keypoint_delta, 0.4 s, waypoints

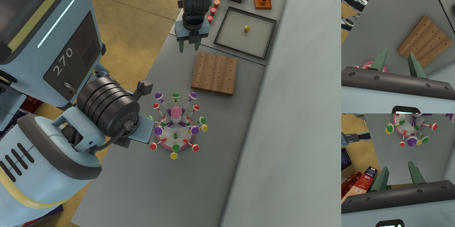R -98 471 98, -1 100 0, 96 1 -28, 48. L 67 598 472, -1 100 0, 98 1 18, 50. Base. Camera 1609, -1 95 32, 100 1 0

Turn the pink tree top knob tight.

done
